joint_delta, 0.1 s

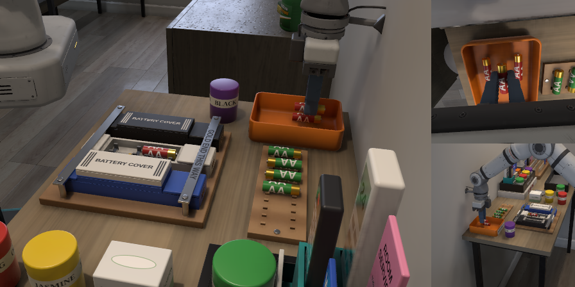R joints 31 47 80 0 53 -11, 607 -322 53, 0 0 -100, -33 -94 0, 13. Torso joints 451. Camera 350 -929 376, 14 83 -53, 99 -15 2

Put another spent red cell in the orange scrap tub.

R500516506500478500487
